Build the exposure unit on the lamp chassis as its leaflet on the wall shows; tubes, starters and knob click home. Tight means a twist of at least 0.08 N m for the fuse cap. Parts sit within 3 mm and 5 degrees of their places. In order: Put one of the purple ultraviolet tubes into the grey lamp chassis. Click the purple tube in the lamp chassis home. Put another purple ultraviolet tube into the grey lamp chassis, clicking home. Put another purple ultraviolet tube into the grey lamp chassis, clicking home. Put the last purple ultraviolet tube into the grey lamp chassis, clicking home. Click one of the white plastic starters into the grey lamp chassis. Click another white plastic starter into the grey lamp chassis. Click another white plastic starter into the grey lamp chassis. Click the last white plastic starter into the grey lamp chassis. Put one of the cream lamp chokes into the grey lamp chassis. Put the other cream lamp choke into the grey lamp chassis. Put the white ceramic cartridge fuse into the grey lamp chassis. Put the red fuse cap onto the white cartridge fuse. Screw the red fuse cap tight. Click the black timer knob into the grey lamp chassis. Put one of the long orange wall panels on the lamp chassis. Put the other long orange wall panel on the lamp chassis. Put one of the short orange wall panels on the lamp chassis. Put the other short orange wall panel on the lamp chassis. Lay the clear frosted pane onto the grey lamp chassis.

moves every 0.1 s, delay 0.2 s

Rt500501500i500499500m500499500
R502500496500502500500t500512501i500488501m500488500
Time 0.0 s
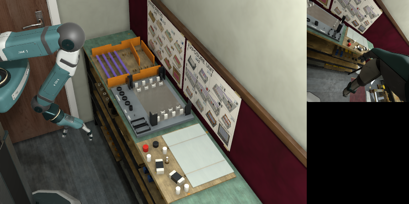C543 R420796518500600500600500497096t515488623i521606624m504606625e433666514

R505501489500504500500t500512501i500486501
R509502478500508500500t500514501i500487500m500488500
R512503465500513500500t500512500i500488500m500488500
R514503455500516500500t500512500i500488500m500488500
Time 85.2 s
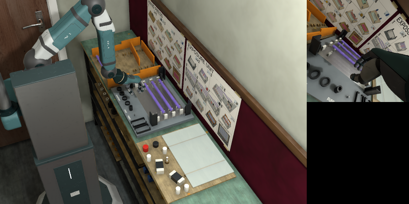C543 R479812610511599505591488540023t515528624i522566625m505566625e442675590

hold
B502500500
B509500500
B519500500
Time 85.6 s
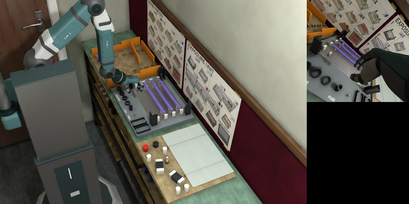C543 R479812610511599505591488540023t515528624i522566625m505566625e442675589

B529500500
B538500501
B547500501
B554500501
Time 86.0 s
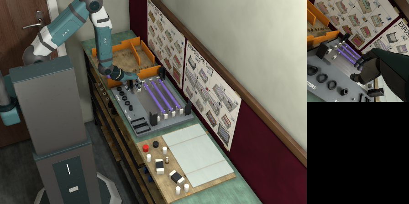C543 R475812618511599505591488540023t515528624i522566625m505566625e439675596

B560500500
B565500501
B569500501
B570500501
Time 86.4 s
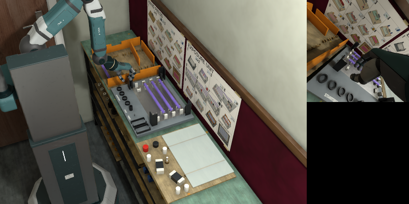C543 R465812640511599505591488540023t515528624i522566625m505566625e430675616

B570500500
B569500501
B566500501
B561500501
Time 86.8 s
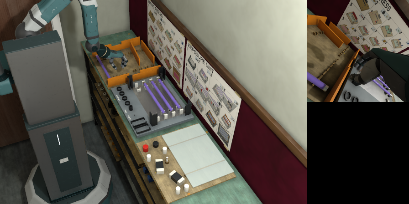C543 R453812667511599505591488540023t515528624i522566625m505566625e418675643

B555500500
B549500500
B541500500
B531500501
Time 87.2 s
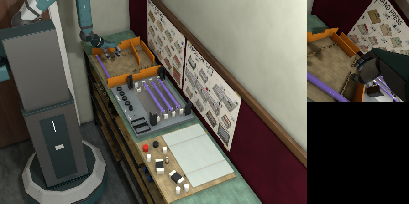C543 R442812690511599505591488541023t515528624i522566625m505566625e407675667

B521500500
B511500500
hold
hold
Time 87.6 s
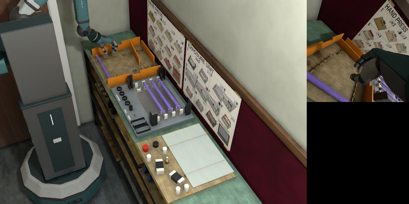C543 R437812701511599505591488541023t515528624i522566625m505566625e401675680

hold
hold
R499501500
R495504498
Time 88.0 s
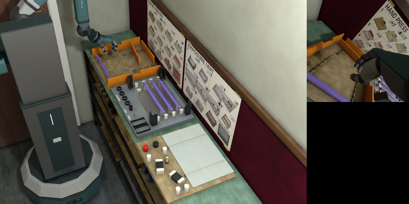C543 R437812701511599505591488541023t515528624i522566625m505566625e401675681

R489509495
R482517492
R476524490500500500500
R478526491
